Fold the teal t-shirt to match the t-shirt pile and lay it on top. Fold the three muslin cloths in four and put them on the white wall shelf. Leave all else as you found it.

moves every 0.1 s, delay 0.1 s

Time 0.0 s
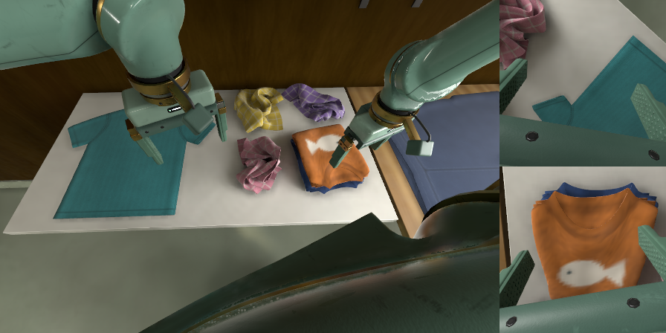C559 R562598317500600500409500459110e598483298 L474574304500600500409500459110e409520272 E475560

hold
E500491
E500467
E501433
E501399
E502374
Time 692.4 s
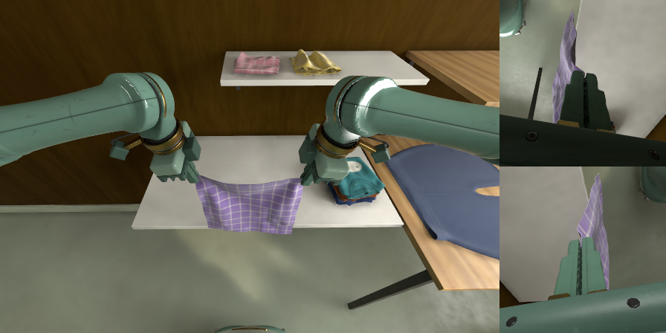C548 R532592322486598513499513401002e609545292 L468591322514598513500487599002e392546292 E500548

R500523500e502518504 L500522500e498517505
R500519500e502516505 L501519500e499515505
R500519499e502515505 L500519499e498515505
R500519499e502515505 L500520499e498515505
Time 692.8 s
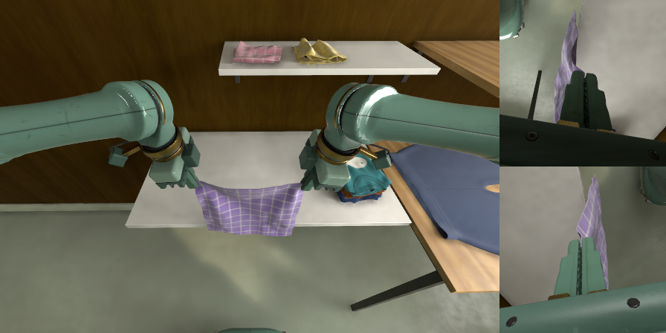C548 R532592319486598513499513401002e610543291 L468592319514598513500487599002e391543292 E500548

R500517499e502513505 L500517499e498513505
R500509499e502506504 L500509499e498506504
L500502499
hold
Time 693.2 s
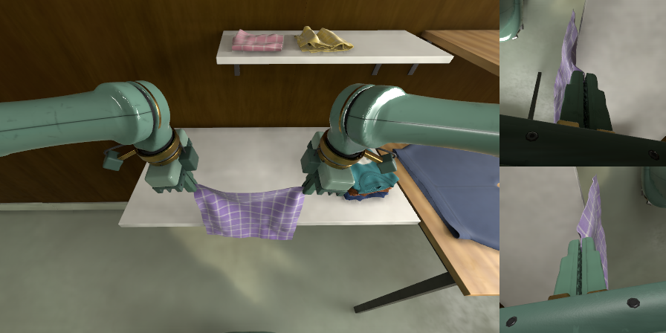C548 R532590316486598513499513401002e610538290 L468590316514598513500487599002e391539290 E500548

R500499499 L500499499
hold
hold
hold
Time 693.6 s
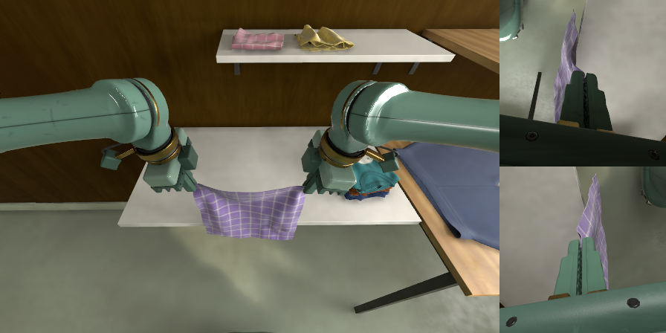C548 R532590316486598513499513401002e610538290 L468590316514598513500487599002e391539290 E500548

R500500500501500500500 L500500500501500500500
R500500503502500500500 L500500504502500500500
R500500508503499500500 L500500508503500500500
R501500513504499500500 L500500513504500500500
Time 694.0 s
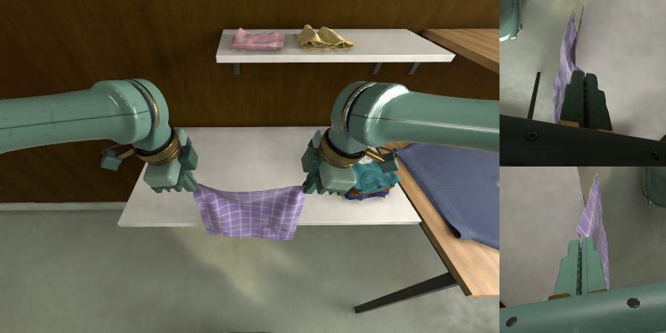C548 R532590317486598515499515401002e610539290 L468590317514598515500485599002e391539290 E500548

R501501517505500500500 L500501516505500500500
R501501518505500500500 L499501518505500500500
R500502518506500500500 L499502518506500500500
R500503518507500500500 L500503518507500500500
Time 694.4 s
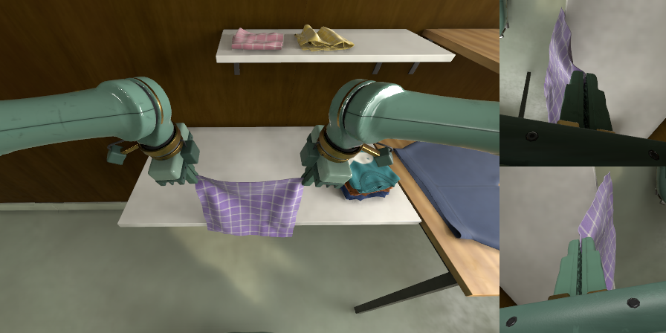C548 R533590324486597521500521402002e609540291 L468590324514597521500479598002e391541291 E500548

R500505517507500500500 L500505517507500500500
R500507516507500500500 L500507516507500500500
R500509515508499500500 L500509516508500500500
R500510515508499500500 L500510515508500500500
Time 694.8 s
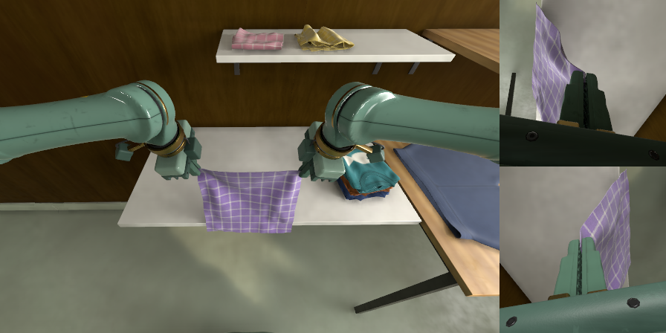C548 R532593331486594530500531405002e609544291 L468593331514594531500469595002e392544291 E500548

R500511514508500500500 L500511514508500500500
R500511514508500500500 L500512513507500500500
R500512513507500500500 L499512513507500500500
R501512513507500500500 L499512513507500500500
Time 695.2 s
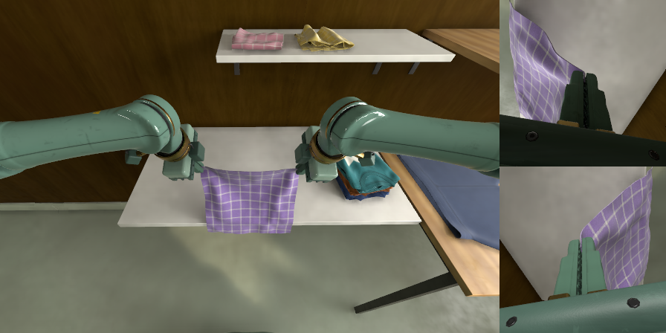C548 R532598337486590540501541409002e608549290 L468598337514591540500460591002e393549291 E500548

R500512513507500500500 L500512513508500500500
R500513512507500500500 L500513512507500500500
R500513511507500500500 L500513511507500500500
R500513510507500500500 L499513511507500500500
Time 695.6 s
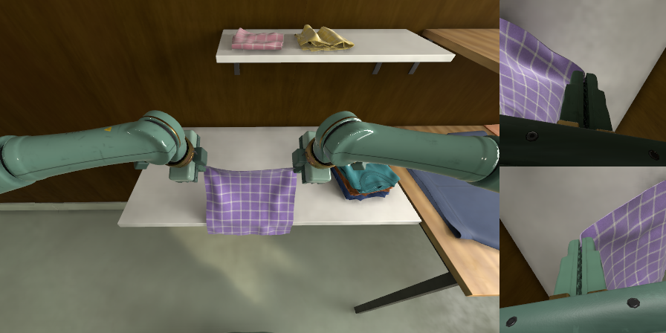C548 R533603343486586549501549413002e608554290 L468603343514586549500451587002e393554290 E500548

R500513510507500500500 L500514510507500500500
R500513510507500500500 L500514509507500500500
R500514509507500500500 L500514509506501500500
R500514508506500501500 L500514508506500500500
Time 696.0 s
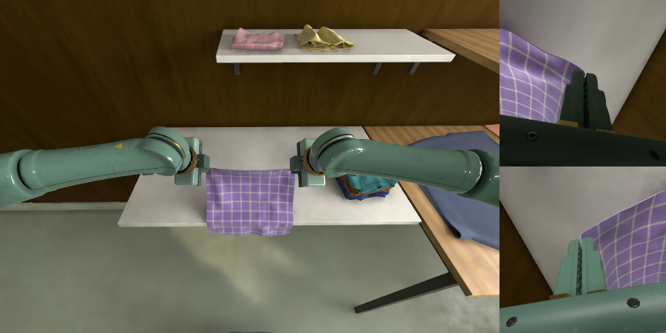C548 R533609347487581556501557418002e607559289 L468609347514581557500443582002e394559289 E500548

R500514508506500501500 L500514508506500500500
R500515508506500500500 L500514508506500500500
R500515507506500500500 L500515507506500500500
R500512505505500500500 L500512505505500500500
